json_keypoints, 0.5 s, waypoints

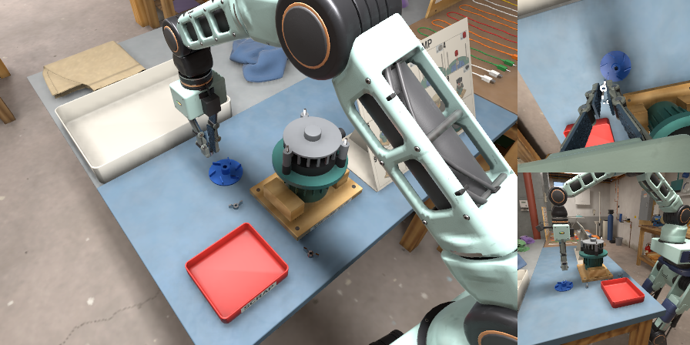R 638 118 134, 0 0 -100, 18 -98 0, 12. Base. Camera 65 292 724, 57 -30 -76, -50 -87 -3
{"arm": {"points": [637.8, 117.5, 253.9, 634.8, 133.5, 133.9, 640.8, 101.7, 133.8]}, "base": [0.0, 0.0, 0.000]}

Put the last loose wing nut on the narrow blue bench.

{"arm": {"points": [666.3, 183.8, 167.5, 663.4, 198.6, 47.6, 670.3, 170.5, 47.4]}}
